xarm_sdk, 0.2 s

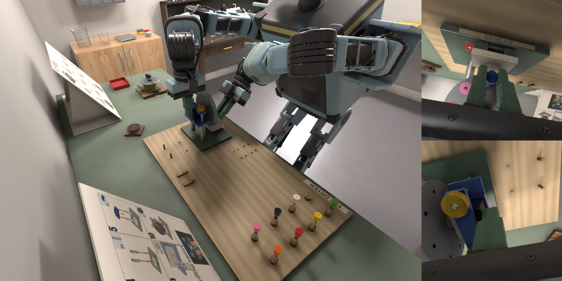R 587 -38 135, 1 0 -100, 100 1 1, 0. L 461 -39 76, 71 1 -71, -1 100 0, 14. Base. Camera 856 522 522, -41 -65 -64, -83 55 -3
right.set_servo_cartesian([587.2, -37.6, 134.9, 179.6, -0.1, 90.6])
right.set_gripper_position(0)
left.set_servo_cartesian([461.4, -38.7, 76.3, -179.9, 45.0, -179.5])
left.set_gripper_position(112)
base.move(0.0, 0.0, 0.0)

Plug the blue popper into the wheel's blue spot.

right.set_servo_cartesian([585.7, -37.0, 135.0, 179.8, -0.1, 90.6])
left.set_servo_cartesian([466.3, -38.7, 76.3, -179.9, 45.0, -179.5])
left.set_gripper_position(0)
base.move(0.2, 0.0, 0.0)
